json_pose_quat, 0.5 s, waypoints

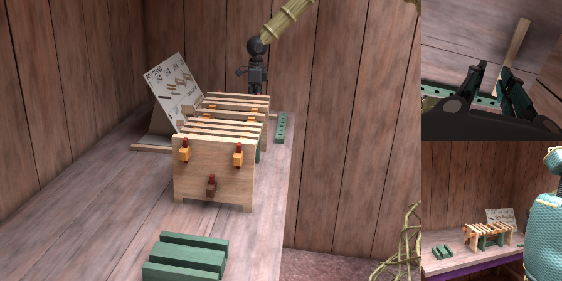R 684 -587 85, -1 0 -100, -9 -100 0, 31. Base. Camera 611 1066 621, 14 -91 -40, -99 -16 0
{"arm": {"position": [0.684, -0.587, 0.085], "rotation": [0.002, -0.999, 0.047, 0.004], "gripper": 0.031}, "base": [0.000, 0.000, 0.000]}

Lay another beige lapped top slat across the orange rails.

{"arm": {"position": [0.680, -0.625, 0.054], "rotation": [0.000, -0.999, 0.047, 0.001]}}
